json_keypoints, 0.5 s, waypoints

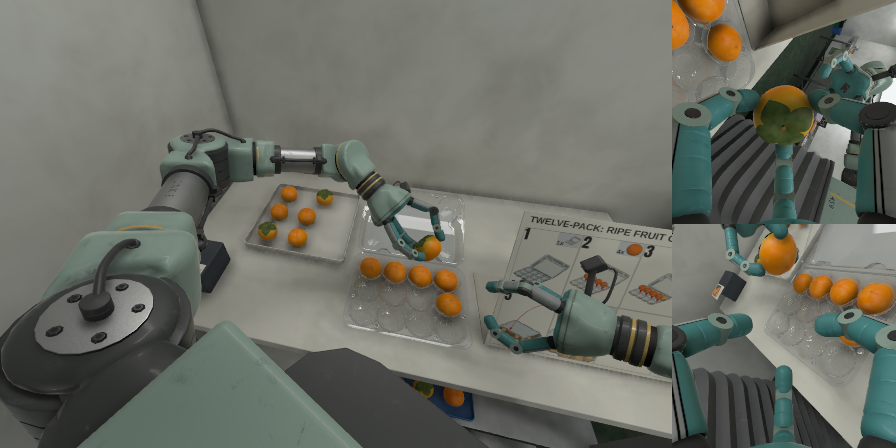R 450 -9 187, 2 92 -39, 28 -38 -88, 60, tips 0 -38 139, 32 19 139, -33 19 139. L 488 137 183, -4 -89 -46, 63 -38 68, 49, tips 0 32 146, 28 -17 146, -28 -17 146. Base. Head 39 46. Camera 89 51 625, 54 44 -72, 62 -78 0
{"right": {"points": [447.2, -119.6, 233.7, 438.9, 6.1, 222.7, 461.2, -24.0, 152.2], "thumb": [0.0, -38.3, 139.3], "index": [32.5, 18.9, 139.2], "middle": [-32.9, 18.7, 139.3]}, "left": {"points": [492.5, 243.1, 238.6, 509.4, 123.6, 206.3, 465.9, 150.1, 159.6], "thumb": [0.0, 32.1, 146.4], "index": [28.1, -16.6, 146.0], "middle": [-28.5, -16.5, 146.1]}, "base": [0.0, 0.0, 0.000], "head": [0.674, 0.799]}

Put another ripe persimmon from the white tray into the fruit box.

{"right": {"points": [457.6, -155.3, 214.7, 446.3, -32.8, 243.0, 469.9, -38.5, 168.2], "thumb": [0.0, -38.3, 139.1], "index": [32.4, 18.9, 139.2], "middle": [-32.9, 18.6, 139.4]}, "left": {"points": [467.2, 159.0, 217.1, 484.0, 37.3, 224.9, 447.4, 41.9, 184.6], "thumb": [0.0, 28.1, 145.1], "index": [21.6, -12.4, 144.0], "middle": [-22.2, -13.0, 144.3]}, "base": [0.1, 0.5, -0.001], "head": [0.673, 0.798]}
